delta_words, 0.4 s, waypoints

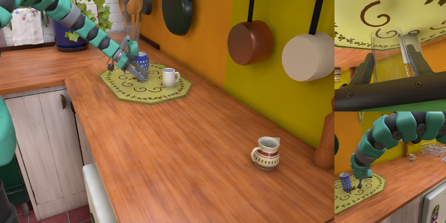R -110 453 1184, 76 65 -8, 11 0 99, 60. Camera 528, 0 48 88, 100 0 0

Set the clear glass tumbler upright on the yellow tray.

R left 3 down 29 away 9 tipaway 0 close 10
